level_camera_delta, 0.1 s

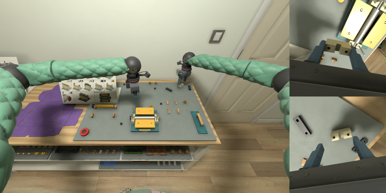R 314 581 755, -1 100 0, 76 1 64, 72. L -61 490 497, 0 100 1, 17 1 -99, 58. Base. Camera 665, 0 71 71, 100 0 0

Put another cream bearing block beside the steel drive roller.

R506515505501502500500 L491487443499513501486 B500500500
